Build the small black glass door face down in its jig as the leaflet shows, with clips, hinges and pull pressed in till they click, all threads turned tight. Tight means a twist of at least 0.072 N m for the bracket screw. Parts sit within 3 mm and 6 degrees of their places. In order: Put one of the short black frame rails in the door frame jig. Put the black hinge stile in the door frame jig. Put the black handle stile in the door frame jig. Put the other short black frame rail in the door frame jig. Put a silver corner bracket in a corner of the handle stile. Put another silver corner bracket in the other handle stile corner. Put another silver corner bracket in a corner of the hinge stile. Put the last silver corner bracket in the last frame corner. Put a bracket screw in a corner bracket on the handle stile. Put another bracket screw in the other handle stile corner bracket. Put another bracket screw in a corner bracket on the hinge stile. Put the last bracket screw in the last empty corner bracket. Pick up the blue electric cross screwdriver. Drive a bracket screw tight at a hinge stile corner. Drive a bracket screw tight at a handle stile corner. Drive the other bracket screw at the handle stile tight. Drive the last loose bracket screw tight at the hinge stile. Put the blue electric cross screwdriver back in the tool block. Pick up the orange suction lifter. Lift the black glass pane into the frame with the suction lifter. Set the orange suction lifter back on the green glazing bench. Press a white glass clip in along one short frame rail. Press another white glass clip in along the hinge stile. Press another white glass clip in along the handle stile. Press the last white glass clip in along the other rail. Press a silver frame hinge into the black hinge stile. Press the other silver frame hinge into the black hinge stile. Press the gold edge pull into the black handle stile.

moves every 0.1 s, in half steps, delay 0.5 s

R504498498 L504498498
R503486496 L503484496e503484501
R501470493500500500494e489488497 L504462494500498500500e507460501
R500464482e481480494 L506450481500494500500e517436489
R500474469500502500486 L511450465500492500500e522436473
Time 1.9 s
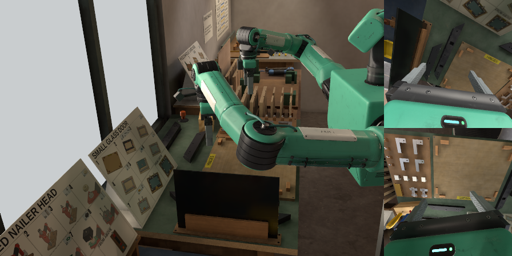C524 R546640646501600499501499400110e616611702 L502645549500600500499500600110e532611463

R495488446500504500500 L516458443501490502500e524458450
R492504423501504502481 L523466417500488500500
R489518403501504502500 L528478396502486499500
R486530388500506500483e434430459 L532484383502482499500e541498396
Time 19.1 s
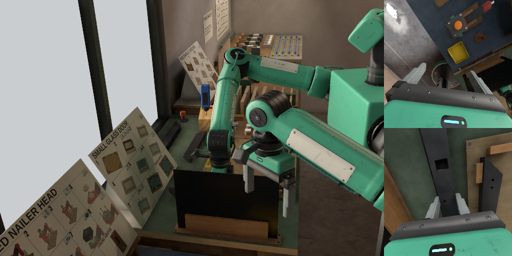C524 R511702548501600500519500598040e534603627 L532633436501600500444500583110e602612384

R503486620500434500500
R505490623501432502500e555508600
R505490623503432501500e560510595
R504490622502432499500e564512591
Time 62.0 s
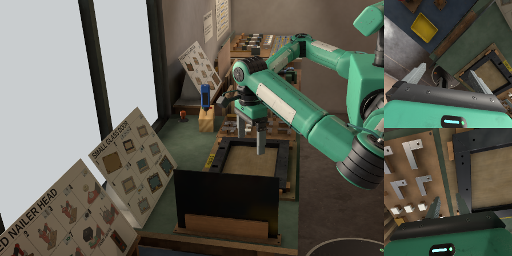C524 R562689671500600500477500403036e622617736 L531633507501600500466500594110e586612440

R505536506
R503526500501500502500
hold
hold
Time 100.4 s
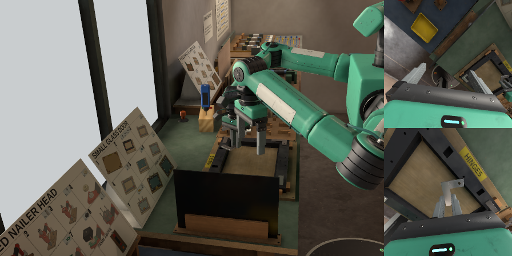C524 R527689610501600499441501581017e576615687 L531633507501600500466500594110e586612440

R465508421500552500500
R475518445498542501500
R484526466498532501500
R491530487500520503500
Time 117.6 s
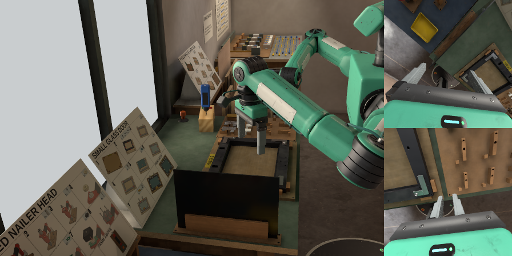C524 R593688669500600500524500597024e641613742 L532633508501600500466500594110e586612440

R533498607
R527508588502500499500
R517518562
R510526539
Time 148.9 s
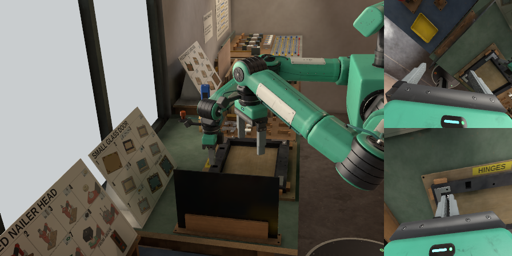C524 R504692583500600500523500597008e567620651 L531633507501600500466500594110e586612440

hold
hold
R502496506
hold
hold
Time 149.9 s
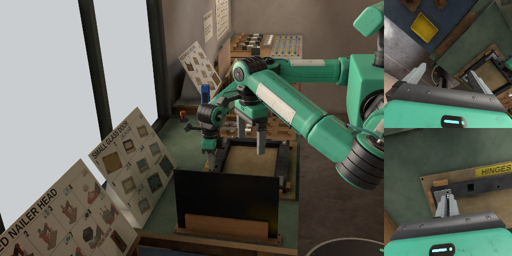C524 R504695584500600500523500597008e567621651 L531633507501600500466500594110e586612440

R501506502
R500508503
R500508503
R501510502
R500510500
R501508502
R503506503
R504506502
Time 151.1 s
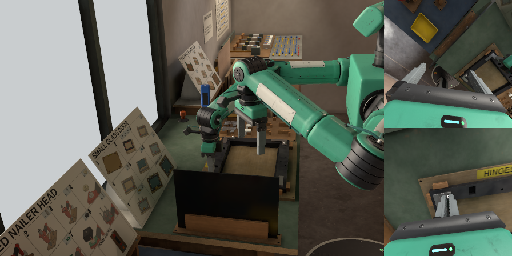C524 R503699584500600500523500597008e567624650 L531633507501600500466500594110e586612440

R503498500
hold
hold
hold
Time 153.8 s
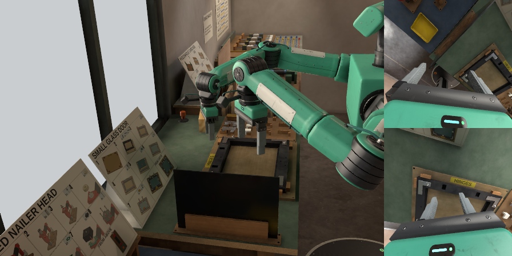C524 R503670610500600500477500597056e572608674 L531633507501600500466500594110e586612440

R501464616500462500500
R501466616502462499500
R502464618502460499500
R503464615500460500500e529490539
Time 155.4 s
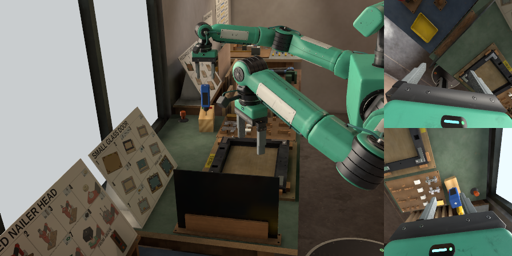C524 R503641706500600499402500521059e595603712 L531633507501600500466500594110e586612440

R503526503
hold
hold
hold
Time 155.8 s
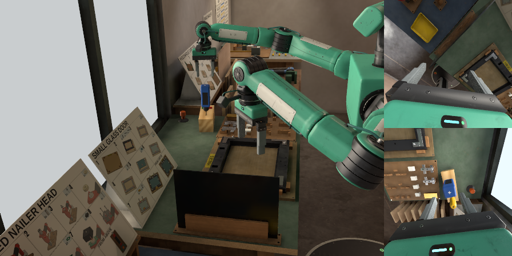C524 R503645714501600500400501509059e595605713 L531633507501600500466500594110e586612440

hold
hold
hold
R503500497
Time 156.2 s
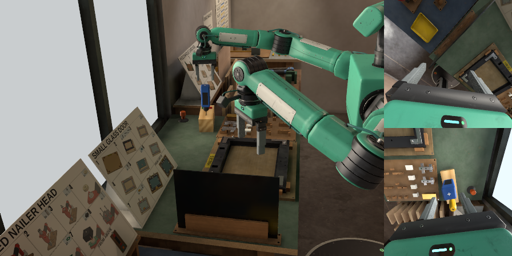C524 R503649715500600499400500509059e595606714 L531633507501600500466500594110e586612440

hold
hold
hold
hold
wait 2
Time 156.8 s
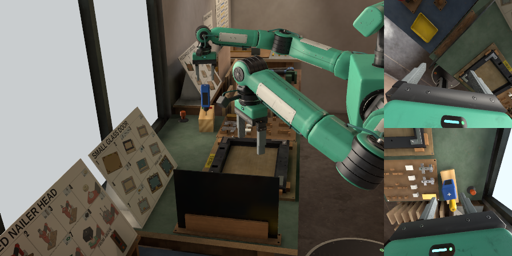C524 R503649714500600500400500509059e595606714 L531633507501600500466500594110e586612440

R501518504501498502500
R498538507503496503500
R498550507
R500550503
R501550502
R503548500
R503548500e494518500
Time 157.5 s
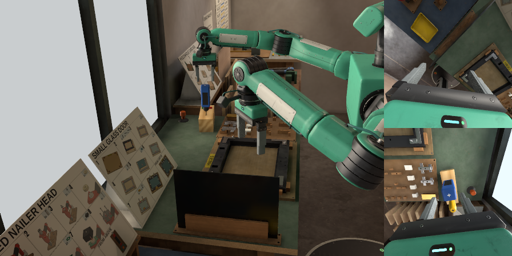C524 R503653715500600501400499507059e596608715 L531633507501600500466500594110e586612440

R503546500
R503542500
R503534500
R501518502
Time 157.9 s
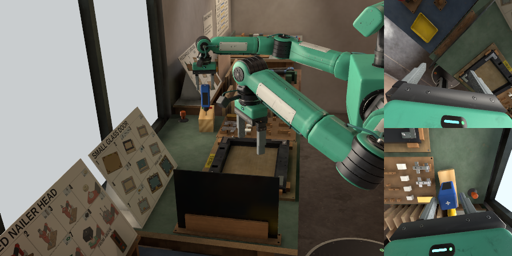C524 R502663715499600501400499507059e596613716 L531633507501600500466500594110e586612440

hold
hold
R503498500500500500460
R503498500500500500460
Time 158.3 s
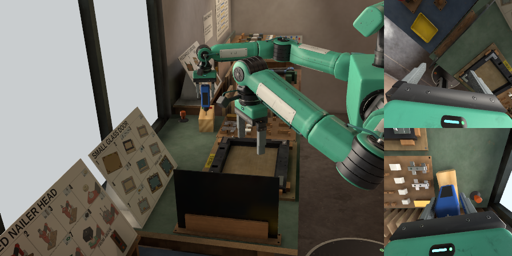C524 R502672715499600501400499507059e596616717 L531633507501600500466500594110e586612440

R503498500500500500460
R503498500500500500490
R503498500500500500490
R503498500498500501490
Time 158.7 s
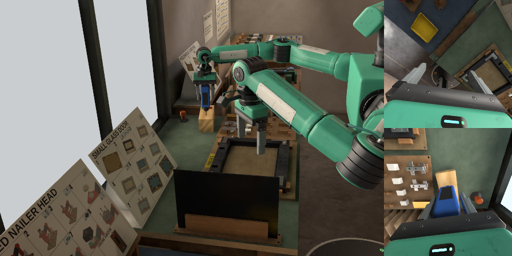C524 R502673715499600501400499507049e596617717 L531633507501600500466500594110e586612440

hold
hold
R502498499500500500500
hold
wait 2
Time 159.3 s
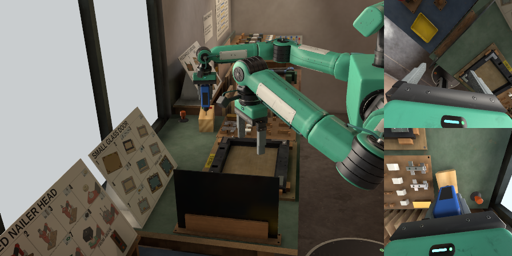C524 R502673715499600501400499507042e596617717 L531633507501600500466500594110e586612440

R503474500
R503448500
R504424499
R504416499
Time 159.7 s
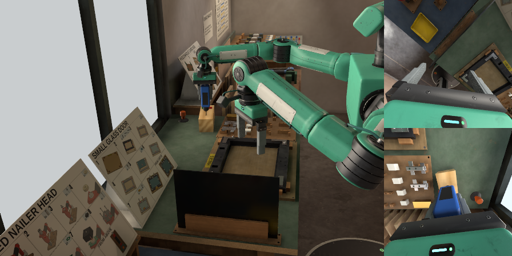C524 R502673715500600501400499507042e596617717 L531633507501600500466500594110e586612440

R504430499
R504450502
R504474502
hold
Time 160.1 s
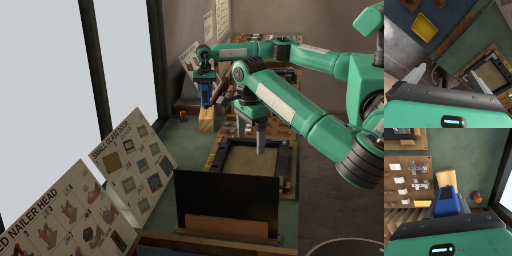C524 R502667715499600500400499507042e596613717 L531633508501600500466500594110e586612440

hold
hold
hold
hold
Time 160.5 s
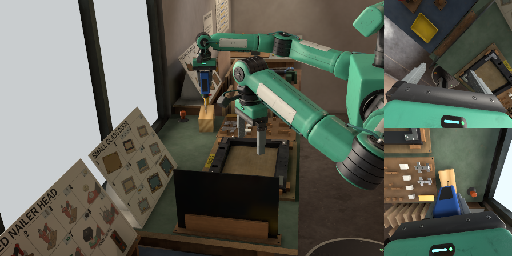C524 R502655715499600500400499507042e596609715 L531633507501600500466500594110e586612440

R502480493
R504466483
R504462462
R504470438
R503482409
R506492388
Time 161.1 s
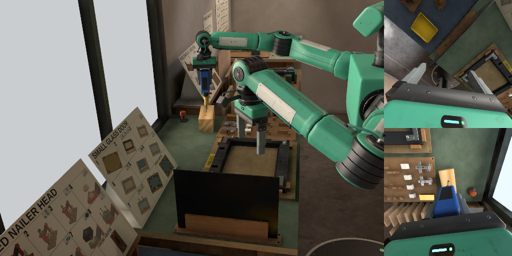C524 R502654715499600500400499507042e596608715 L531633508501600500466500594110e586612440

R506498377e479490473
R507498374
R505498373
R505498373
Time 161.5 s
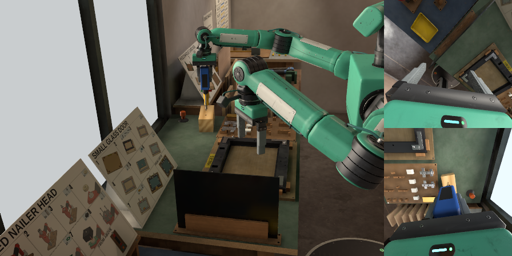C524 R502648703499600501400499507042e595605713 L531633507501600500466500594110e586612440

R504500374
R505500376
R507500374
R507498374500500500500
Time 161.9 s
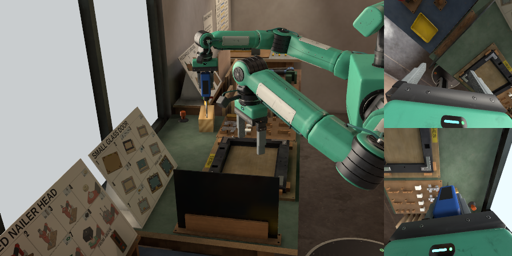C524 R503648676499600501400499507042e591603707 L531633507501600500466500594110e586612440

R505498373
R504500374e463496418
R505500376e467492414
R506500377
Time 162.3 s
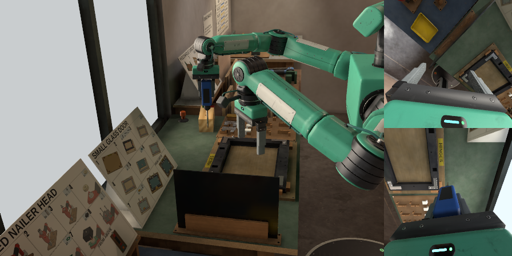C524 R503649649499600500400499507042e583603697 L531633507501600500466500594110e586612440

R507498374
R505500376
R506506386
R506514401
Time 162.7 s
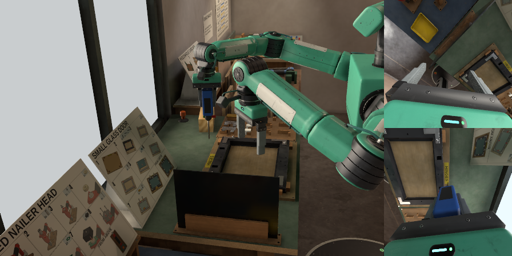C524 R503650622500600501400500507042e576601680 L531633507501600500466500594110e586612440

R505522427
R504530454
R503534476
R503530492
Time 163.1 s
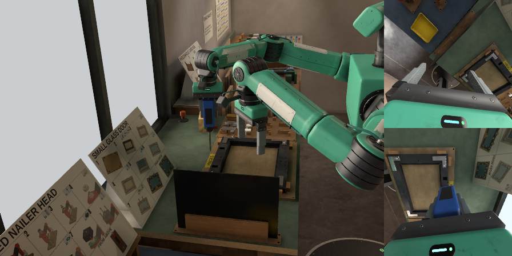C524 R503651596500600501400500507042e571602661 L531633507501600500466500594110e586612440

R503518500
R504504502
hold
hold
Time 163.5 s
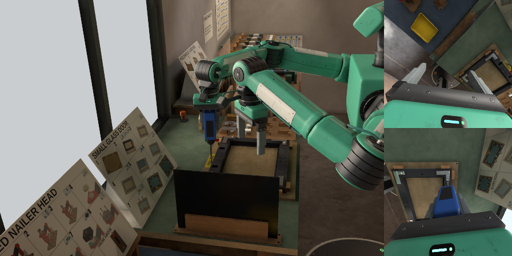C524 R504657584499600501400499507042e569605651 L531633507501600500466500594110e586612440

hold
hold
R503494503
hold
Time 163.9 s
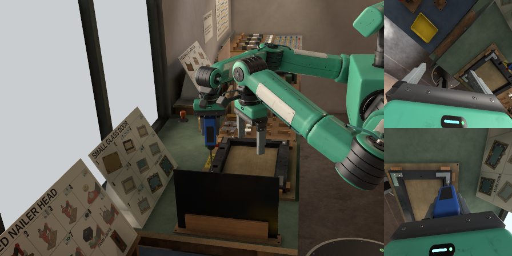C524 R504660584499600501400499507042e569607651 L531633507501600500466500594110e586612440

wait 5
R504502505
R504510507
R502512506
R503508503
hold
hold
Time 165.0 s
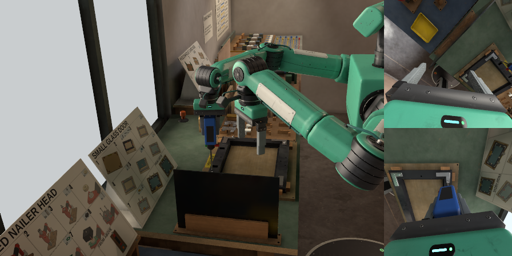C524 R504660584499600501400499507042e569607652 L531633507501600500466500594110e586612440

hold
R504498502
R504504502
R503510500
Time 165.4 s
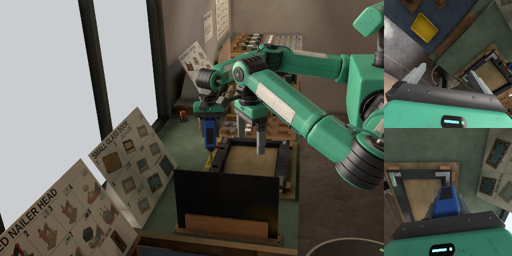C524 R503663585499600501400499507042e569608652 L531633507501600500466500594110e586612440

R503512503
R503516503
R503522503
R503528503
R501532502
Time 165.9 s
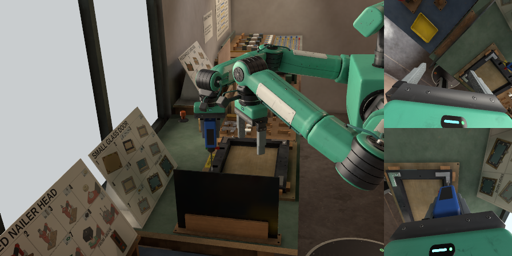C524 R504664585499600500400499507042e568608653 L531633507501600500466500594110e586612440

R501538502
R501542502
R500544503500502497500
R498546504
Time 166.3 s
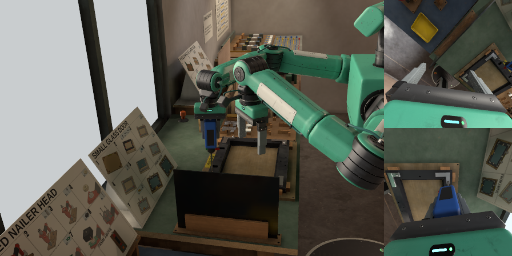C524 R504664585499600500400499507042e568609653 L532633507500600500466500594110e586612440

hold
hold
hold
hold
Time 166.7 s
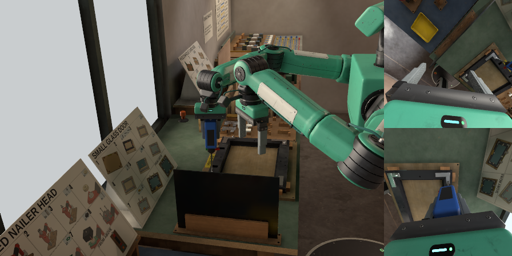C524 R504664585498600500400498507042e568609652 L532633507500600500466500594110e586612440

R500546503
hold
hold
hold
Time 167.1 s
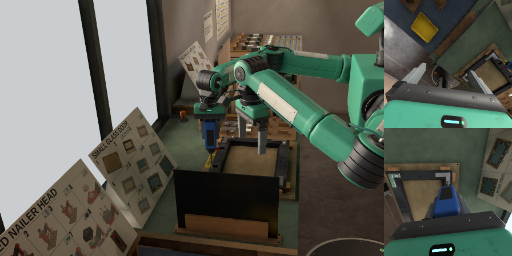C524 R504664585499600499400499508042e568610652 L532633507500600500466500594110e586612440

hold
hold
R501546502
hold
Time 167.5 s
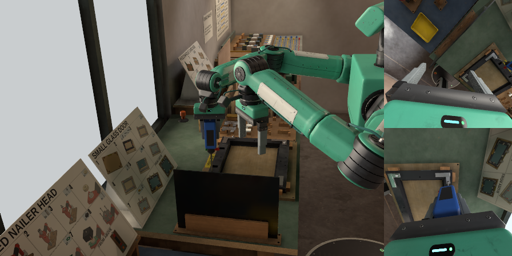C524 R504664585499600499400499508042e568610652 L532633507500600500466500594110e586612440

hold
hold
hold
R500546503
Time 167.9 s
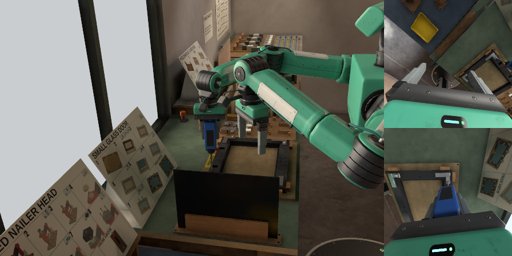C524 R504664585499600499400499508042e568610652 L532633507500600500466500594110e586612440

hold
hold
hold
R500546503
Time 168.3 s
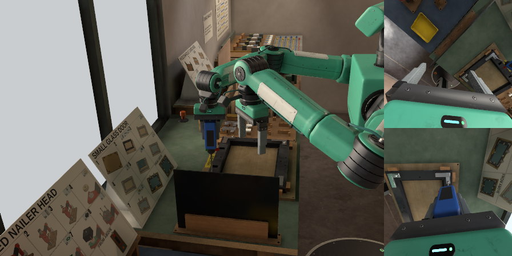C524 R504665585499600500400499508042e568610652 L532633507500600500466500594110e586612440

R500546503502496499500
R500546503502486499500
R500546503502478499500
R500546503502474499500
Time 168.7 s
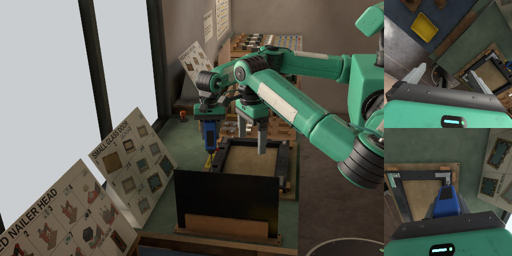C524 R504665585499600500400499507042e568610652 L532633507500600500466500594110e586612440

R500546503502478499500
hold
R501546504502494499500
hold
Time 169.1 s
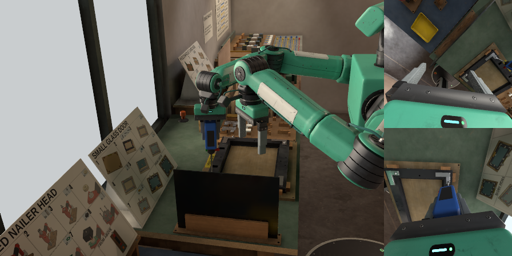C524 R504665585499600500400499499042e568610652 L532633507500600500466500594110e586612440

hold
R501524502
R501504502
R503490503
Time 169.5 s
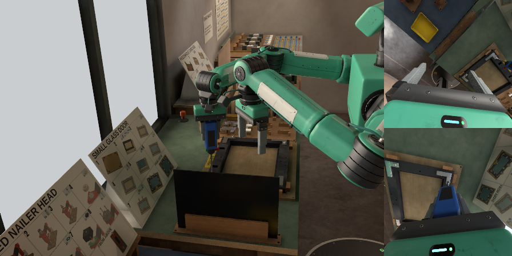C524 R503665585499600500401499488042e568611652 L532633507500600500466500594110e586612440

R505480503
hold
R507486502
hold
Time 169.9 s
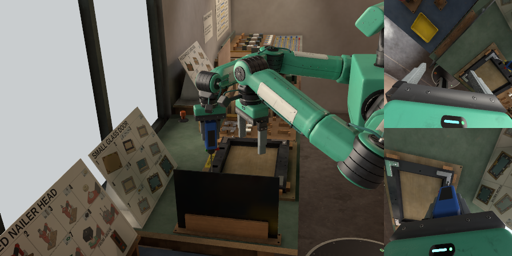C524 R503665585500600500401500487042e568610652 L532633507501600500466500594110e586612440

hold
hold
hold
R504498502
